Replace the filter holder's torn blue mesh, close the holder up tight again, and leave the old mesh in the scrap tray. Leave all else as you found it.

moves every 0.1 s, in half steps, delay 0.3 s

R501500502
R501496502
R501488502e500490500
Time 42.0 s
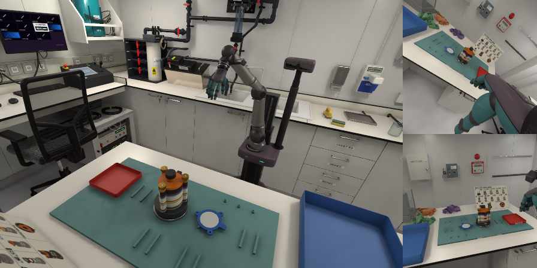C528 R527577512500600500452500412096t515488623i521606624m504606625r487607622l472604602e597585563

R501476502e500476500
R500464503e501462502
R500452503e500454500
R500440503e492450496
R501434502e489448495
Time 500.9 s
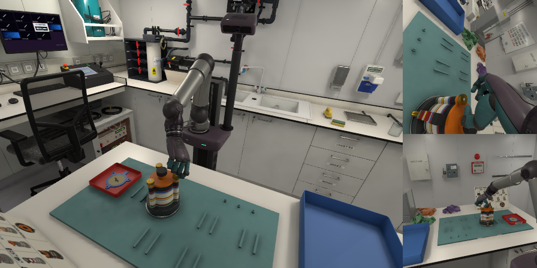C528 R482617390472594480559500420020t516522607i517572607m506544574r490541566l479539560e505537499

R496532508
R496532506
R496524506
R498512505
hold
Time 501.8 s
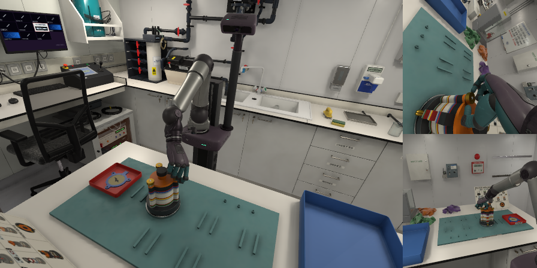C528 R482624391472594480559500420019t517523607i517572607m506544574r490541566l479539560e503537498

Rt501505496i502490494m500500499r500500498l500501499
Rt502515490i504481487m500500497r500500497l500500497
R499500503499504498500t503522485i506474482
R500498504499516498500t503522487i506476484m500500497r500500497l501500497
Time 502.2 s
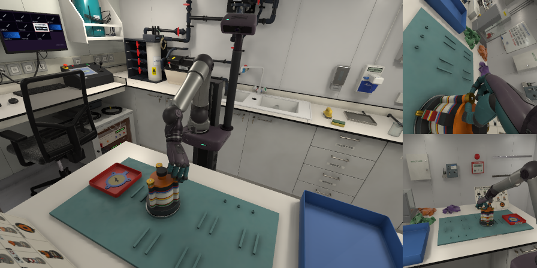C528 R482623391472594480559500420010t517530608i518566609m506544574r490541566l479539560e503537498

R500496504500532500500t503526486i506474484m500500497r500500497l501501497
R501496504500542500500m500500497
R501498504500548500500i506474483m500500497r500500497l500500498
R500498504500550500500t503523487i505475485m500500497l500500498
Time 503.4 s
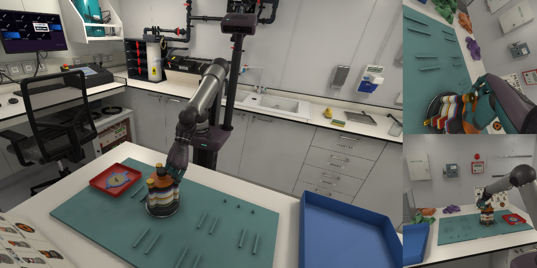C528 R482624392467594498507500400009t517530606i518564608m506544564r490541557l479541552e525541496

R501498502498548501500r500501499
R501498502498534501500
hold
hold
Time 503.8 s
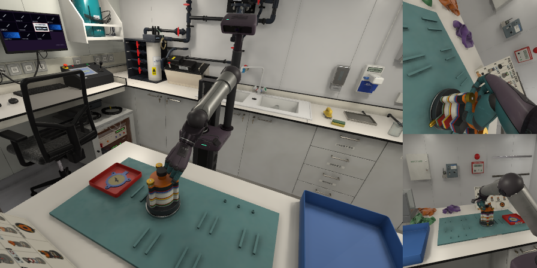C528 R482624392467594508479501402009t517530606i518564608m506545563r490542557l478542551e539549492

hold
hold
R499498503500516500500
R499498503500532500500
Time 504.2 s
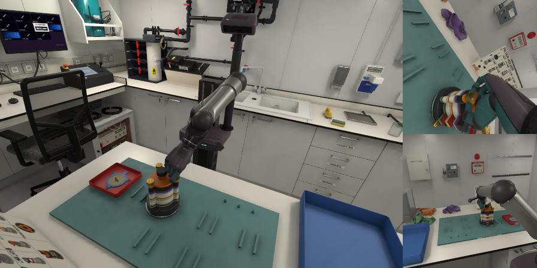C528 R482624392468594512465500406010t517530606i518564608m506545563r490543556l478542551e545554490

R499498503500546500500
R501498502500550500500
R501498502500550500500
R499498503501550502500e525566459
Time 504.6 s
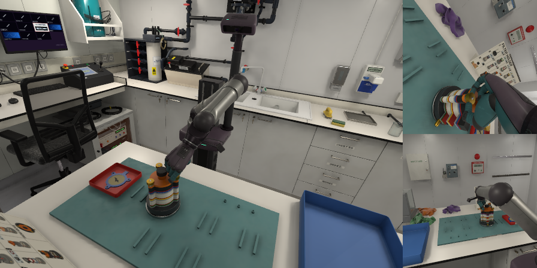C528 R482624393470594515455500410010t517530606i518564608m506545563r490543556l478542551e547556488

R499498503499550503500
R499498503499548503500
R499498503500536500500
hold
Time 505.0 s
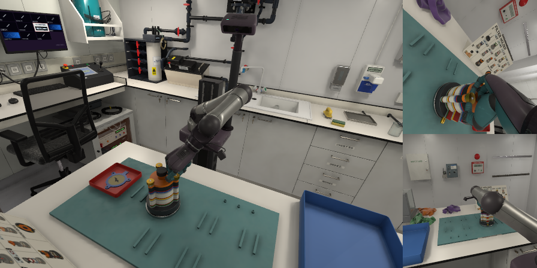C528 R482624393475594523432501426010t517530606i518564608m506545563r490543556l478542551e552566483

hold
hold
hold
hold
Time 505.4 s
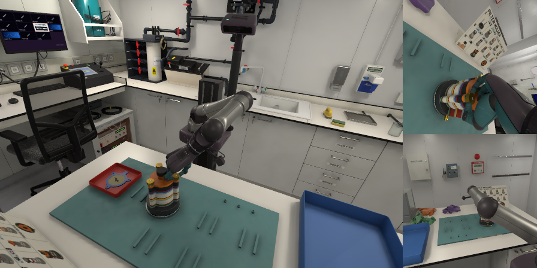C528 R482624393480594528420500440009t517530606i518564608m506545563r490543556l478542551e553573477

hold
hold
R496496501
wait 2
Rt503520490i504479488
Rt501507497i501492497
Rt500499500i500501500
Rt499497500i499503500
Rt499495501i499505500
Rt499492500i499508499m500499505r500500503l500498504
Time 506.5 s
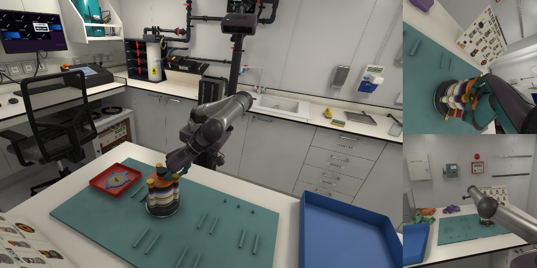C528 R482623393480594528420500441010t517529607i518564608m506545563r490543556l478542551e552573477

Rt499493500i499506499m500499506r500499504l500499503
R500500504t500498499i500503500m500500506r500498507l501498506
Rm500500506
Ri500499500m500500505r500501503l500500503
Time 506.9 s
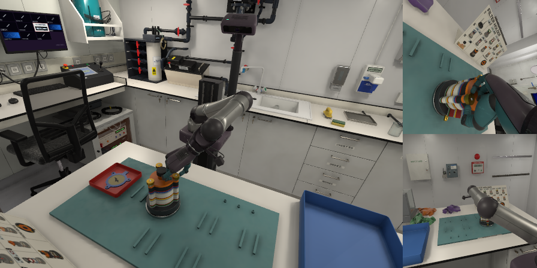C528 R482623393480594528419500441020t516522607i517571608m506544565r490542558l478540553e552573477

Rm500499504r500500502l500500502
Rr500500502l500500502
Rm500500501r500499502
hold
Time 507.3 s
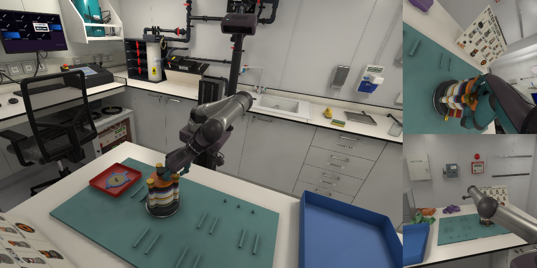C528 R482624393480594528419500441021t517522607i517572608m506544573r490541563l478540557e552573477

R499498503498496501500
R501498502498480501500
R501498502500460500500
R501498504500434500500
R500498504500414500500t500501500
R500498504499400498500
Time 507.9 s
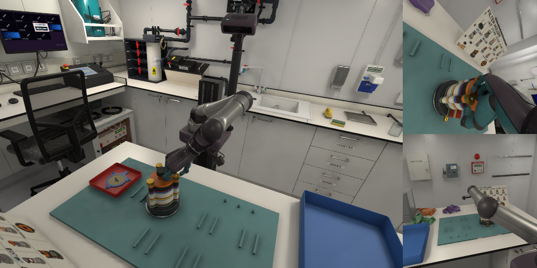C528 R482624393479594527421500438021t516522607i517572608m506544574r490541565l479539559e553572478

R500500504499396498500e391376567
R499500503497394499500
R499498503498396501500
R499494503496398500500
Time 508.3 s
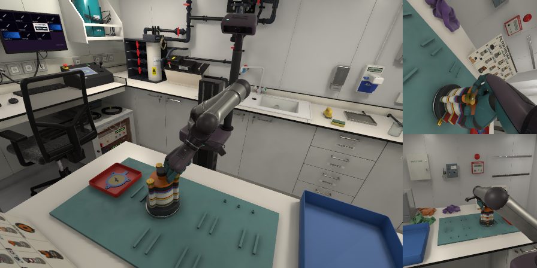C528 R482624393470594517454501411020t517522607i517572608m506544574r490541565l479539559e548558487

R499490503496402500500
R499488503496410500500e372470516
R498488501496422500500
R498490501497442499500
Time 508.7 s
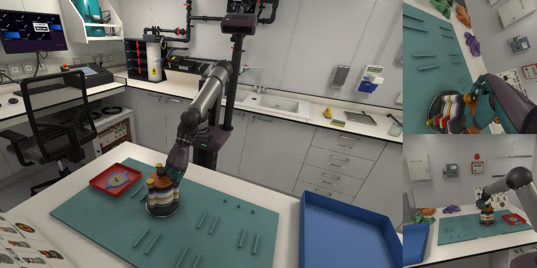C528 R482625392466594498511502401020t517523607i517572608m506544574r490541565l479539559e523541496

hold
hold
R499498503499496498500
hold
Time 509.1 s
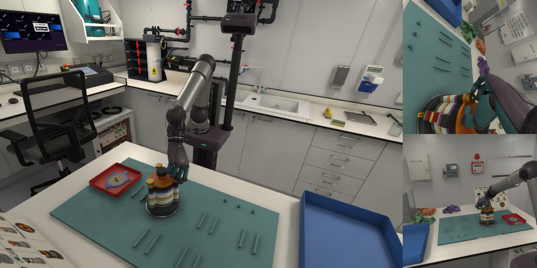C528 R482624391470594482554501416020t517523607i517572608m506544574r490541565l479539559e505537498

hold
Rt501507500i501493500
Rt501511500i502488500
Rt501510500i502488500
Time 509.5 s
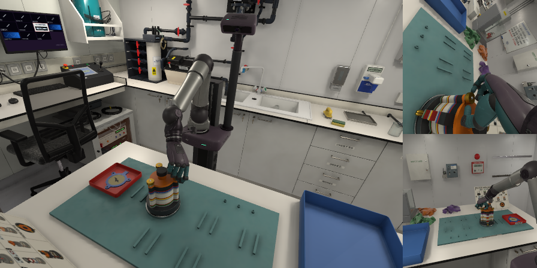C528 R482623391472594480559500419020t517523607i517572608m506544574r490541565l479539559e503537498

Ri500501500
Rt501506496i502490494m500500499r500500499l500500499
Rt502516490i504480487m500500497r500500497l501500497
R499500503500504500500t503522486i506473482
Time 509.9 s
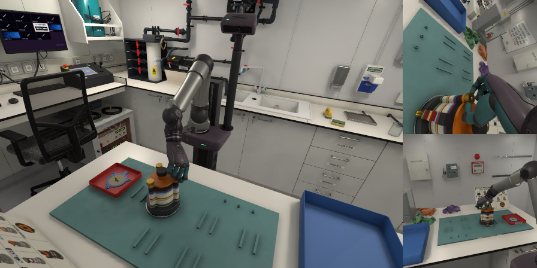C528 R482623391473594480559500419010t517529608i518565609m506544574r490541565l479539559e503537498

R498498505500518500500i506475483m500500497r500500497
R498498505500532500500t503525486i506473483m500500497r500500497l501500498
R500498504500544500500m500500497l500500498
R500498504498548501500i506473482m500500497r500500497l500500498
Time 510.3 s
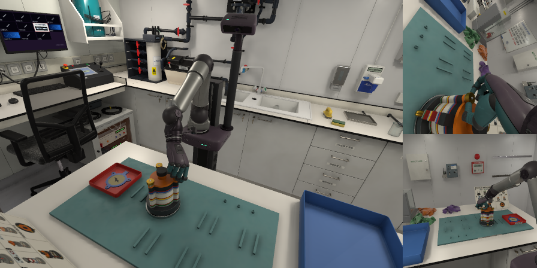C528 R482624391472594481558500419009t517530606i518564608m506544571r490541563l479539557e503537497

R500500504498550501500m500500497l500500498
R500500504498550501500m500500497r500501497l500501498
R500500504500550500500
R499500503500546500500m500500497l500501498
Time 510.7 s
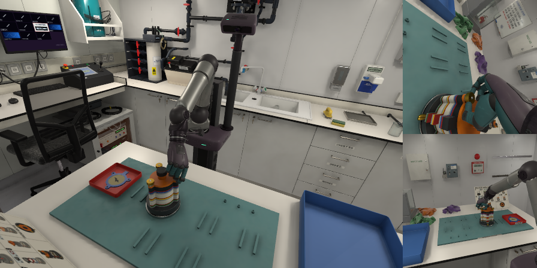C528 R482623391468594488538501407009t518531606i518565608m506544568r490540560l479539554e509537498

R499498503500532500500m500501498r499501498
R499498503498518501500
hold
Rm500500499r500501499l500501499
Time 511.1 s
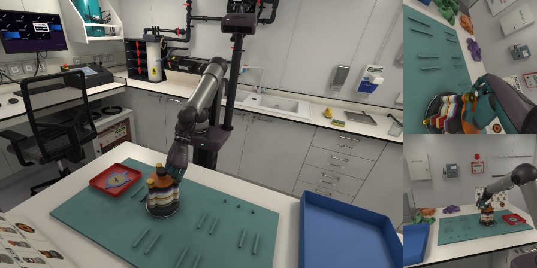C528 R481624392466594497511500401009t518531606i518565608m506544564r490541557l479540552e520539497

hold
hold
R499500503500510500500
R499500503500526500500
R499500503500540500500
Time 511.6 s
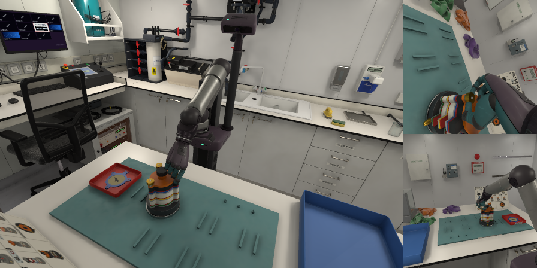C528 R481623392466594498506500400009t518531606i518565608m506545563r490542556l478541551e524541497

R499500503500546500500e587550476
R499498503500550500500
R499498503498550501500
R499498503498552501500
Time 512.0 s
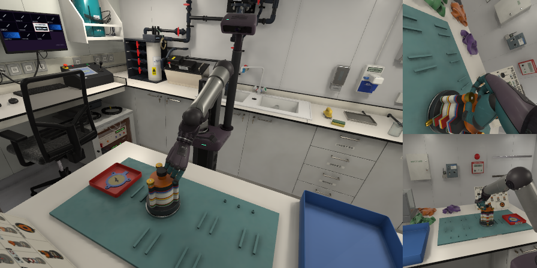C528 R481624392466594502496500400009t517531606i518565608m506545562r490543556l478542551e530543495

R499498503498552501500
R499498503500542500500
hold
hold
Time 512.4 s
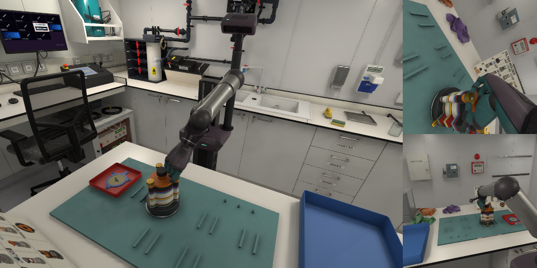C528 R482623393468594511468500405009t517530606i518565608m506545562r490543556l478542551e543552491

hold
hold
R499498503498504501500
R499498503498516501500
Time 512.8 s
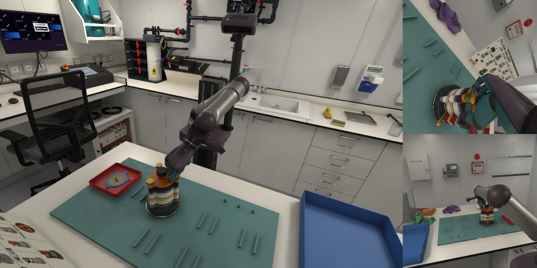C528 R482624393471594517452500412009t517530606i518564608m506545562r490543556l478542551e548558487

R499498503500532500500
R498498501500544500500
R498498501500548500500
R499498503501550502500
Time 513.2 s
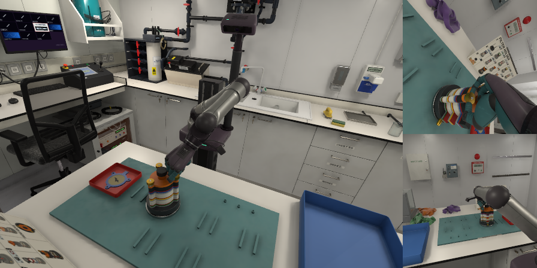C528 R482623393471594518448500415009t517530606i518565608m506545562r490543556l478542551e549559487

R499498503501548502500
R499498503501536502500
hold
R497498503
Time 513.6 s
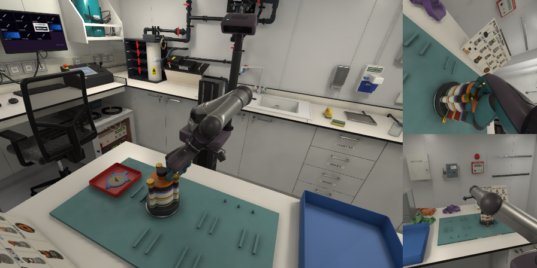C528 R482624393477594525427500431010t516530607i518564608m506545562r490543556l478542551e552567481

hold
hold
Rt503514493i503485492
Rt500501500i500499500
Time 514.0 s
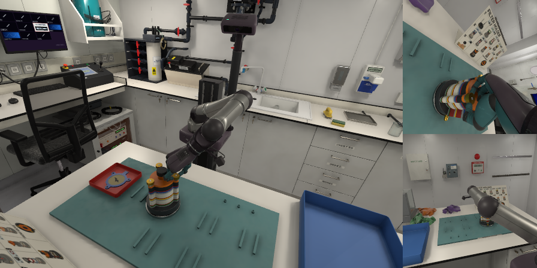C528 R482624393479594528420500440010t516530607i518564608m506545562r490543556l478542551e552572478

Rt499498500i499502500
Rt499496500i498504500
R499500503t499493500i498507500m500499503r500499502l500499501
Rt501493500i499507500m500499506r500498506l501498505
Rt501496499i499504499r500499505l500499504
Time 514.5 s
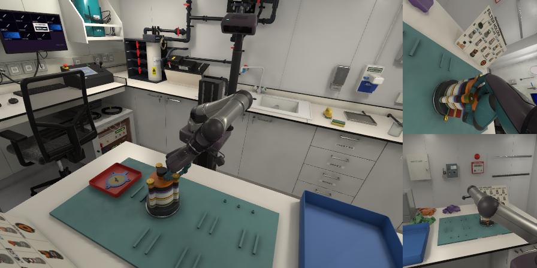C528 R482623393479594528420500441012t516528607i518566608m506545562r490543556l478542551e552572477

Rt501500499m500500506r500499503l501498504
Ri500499500m500500506r500500502l500499504
Rm500500505r500500502l501499504
Rr500500502l500501503
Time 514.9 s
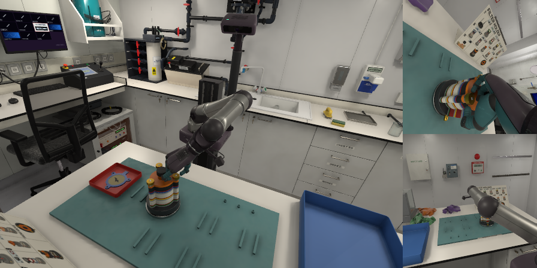C528 R482624393480594528419500441022t516521607i517572608m506544568r490541561l478540555e552572477

Rr500500502l501500502
Rm500500501r500500502
Rr500500502
R499498503499490498500r500500502
R499498503499472498500e504478522
R501498502499446498500
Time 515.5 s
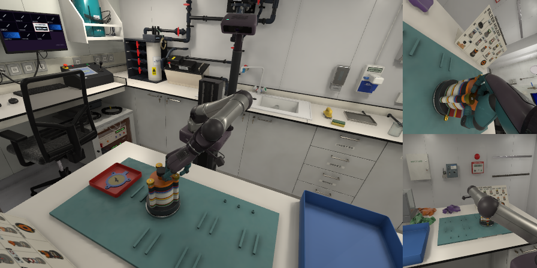C528 R482624393480594528419500441020t516522606i517571608m506543574r490541564l479539559e552572477

R501498504500422500500
R501498504498406501500
R500500504498396501500
R500500504497394499500
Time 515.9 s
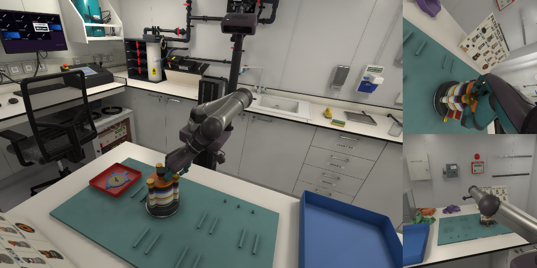C528 R482624393477594525428501431020t516522606i517571608m506543574r490541566l479539560e552569480

R497500503497396499500
R499496503497398499500e328412548
R499492503496400501500
R499490503496406500500
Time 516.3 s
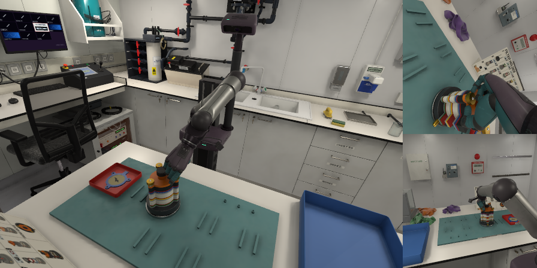C528 R482624392468594510475502403020t516522606i517571608m506543574r490541566l479539560e540550491

R499488503496416500500
R498488501497430499500
R498490501497454499500
hold
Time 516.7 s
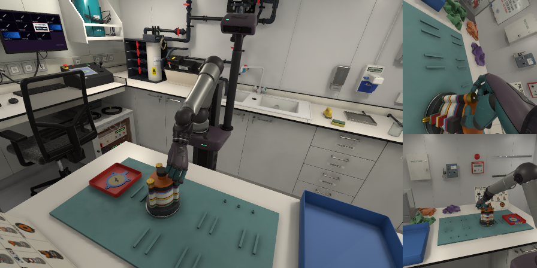C528 R482625392467594491531502405020t516522606i517571608m506543574r490541566l479539560e513538498

hold
R499498503499498498500
hold
Rt500501500i500498499
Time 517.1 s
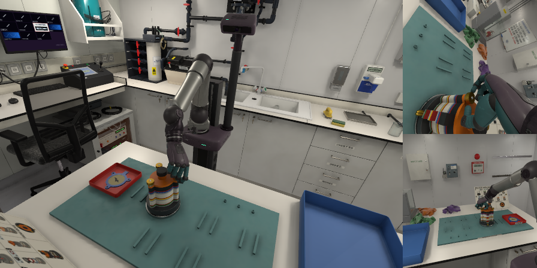C528 R482623391472594480558501419020t516522606i517571608m506543574r490541566l479539560e502537498

Rt501512500i501488500
hold
Ri501493500
Rt501503498i501494496m500500499
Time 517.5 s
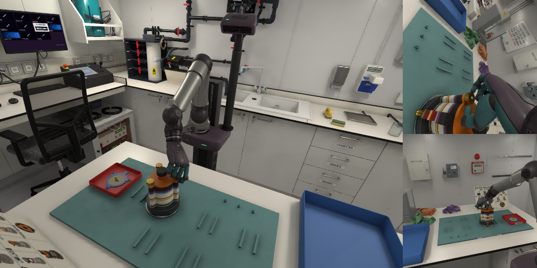C528 R482623391472594480559500419020t516523606i517571608m506543574r490541566l479539560e502537498

Rt502510493i504484490m500500497r500500498l500500498
Rt503520488i506476483r500500497
R498500505500510500500t503523487i505475483m500500497l501500497
R500500506500524500500t503525486i504473482m500500497r500500497l501501497
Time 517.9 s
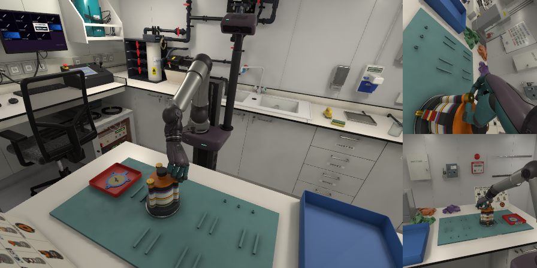C528 R482623391472594480559500419010t517530607i517566609m506543574r490541566l479539560e502537498

R498498505500538500500m500500497r500500497
R500498504500546500500m500500497l500500498
R500500504500550500500m500500497r500500497l500500498e566506499
R500500504498552501500
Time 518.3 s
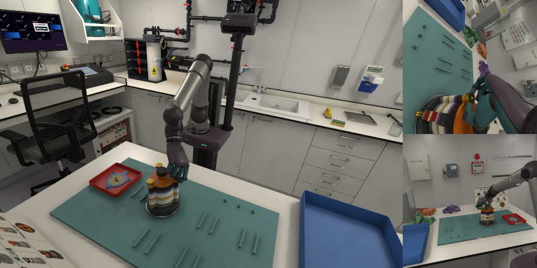C528 R482624391472594482555500417009t516530606i518565608m506544570r490541563l479539557e503537498

R498500505498552501500t506525485m500500497r500501497l500501498
R498500505498552501500
R498500505500542500500
Rm500501498r499501498l500501498
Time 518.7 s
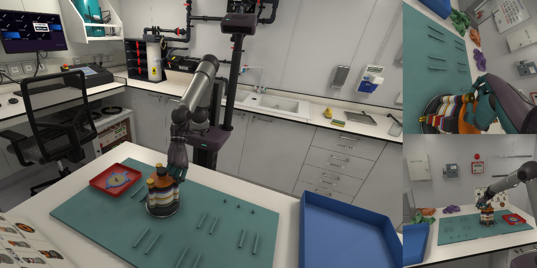C528 R482623391468594490532501405009t514530606i518565608m506544567r490540559l479539554e512537498

hold
R497498503501506502500
hold
Rt509525484i505473483r500501500l500501500
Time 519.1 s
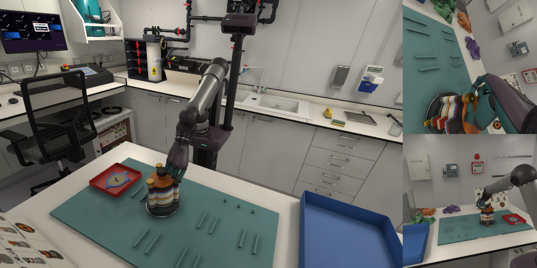C528 R482623392467594497509500400009t513530607i519565608m506544564r490541557l479540552e522540497

hold
Rt507519490i503480489
Rt501506498i501493498l500499500
Rt499499500i501501500r500499500
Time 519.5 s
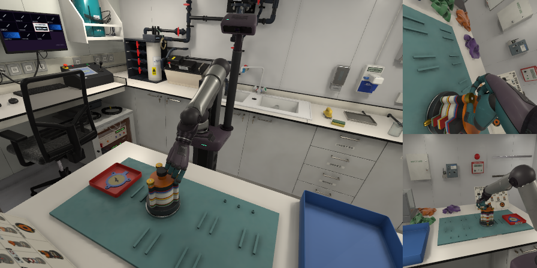C528 R482623392466594498507500400010t513530607i519565608m506545563r490542556l478541551e524541497

Rt499496500i501503500
Rt499494501i500505500m500500501
Rt501493500i499507499m500499505r500499504l500500503
Rt502496500i498505500m500498507l501499503
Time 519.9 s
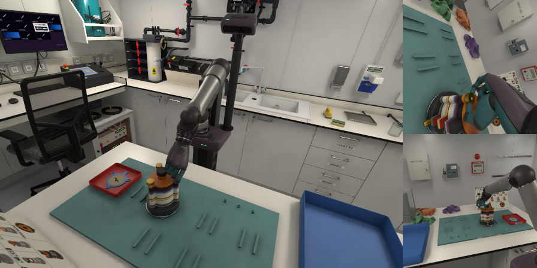C528 R482623392466594498507500400011t514529607i518565608m506545563r490543556l478541551e524541497

Ri499502500m500499507r500499507l501499506
Rt502500499m500500506
Ri500499500r500500504
Rr500500502l500500502
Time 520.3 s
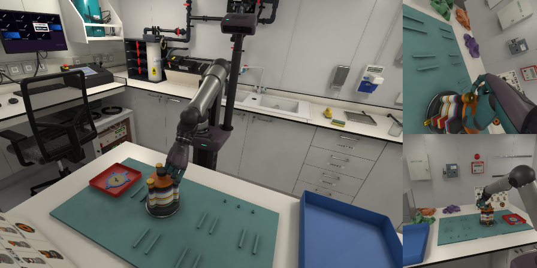C528 R481623392466594498506501400021t514522607i518572608m506543567r490541559l478541553e524541497

Rm500500501r500500502
hold
Rl501500501
R500496504
R500480504l501499501
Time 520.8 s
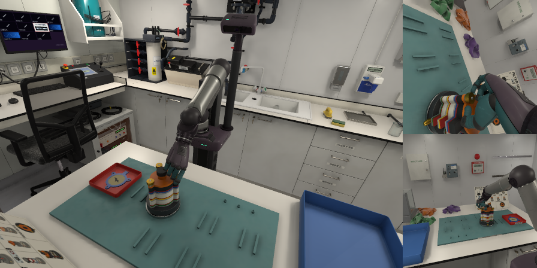C528 R481623392466594498506500400020t516522606i517571608m506543574r490540565l478540559e524541497

R496462501500494500500
R483444496500472500500
R469438490499448498500
R452452486499426498500e390482499
R447470484499416498500
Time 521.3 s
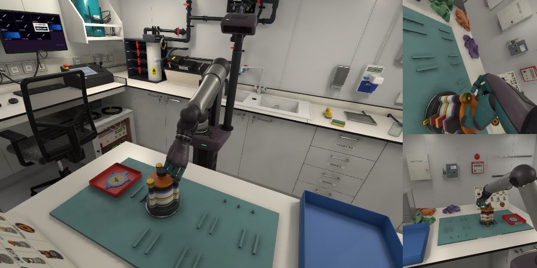C528 R481620392466594498508501400020t516522606i517571608m506543574r490540566l479539560e524540498

R444484481497406499500
R440492476497394499500
R433494474497386497500
R427498472497382497500
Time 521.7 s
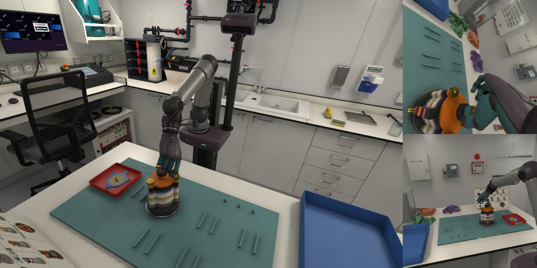C528 R475614389469594486546502411020t516522606i517571608m506543574r490540566l479539560e509537498

R436510477497400497500
R453528488499432496500e426574428
R476532498499464496500
R492524501499484498500
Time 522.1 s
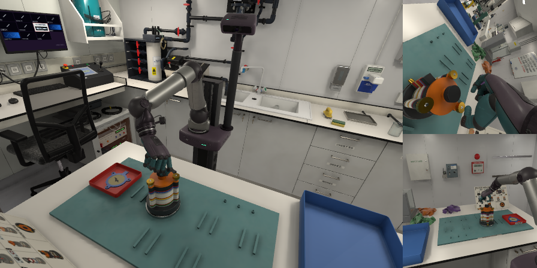C528 R465613383483594470589502455020t516522606i517571608m506543574r490540566l479539560e490544486

hold
hold
hold
hold
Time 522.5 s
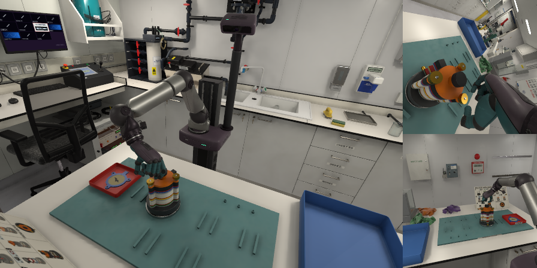C528 R461617382492594467597500476020t516522606i517571608m506543574r490540566l479539560e481553478

hold
hold
hold
R500498504
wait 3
R501512502
R503522501i500499500
R504532499
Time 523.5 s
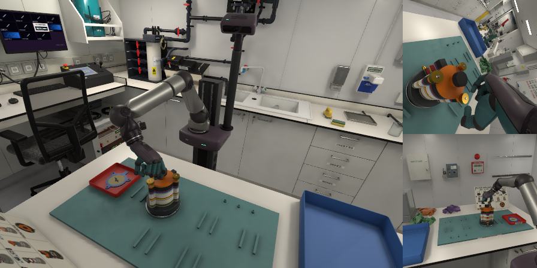C528 R461617382492594467597500476020t516522606i517571608m506543574r490540566l479539560e481554477

R504532499
R502524499
hold
hold
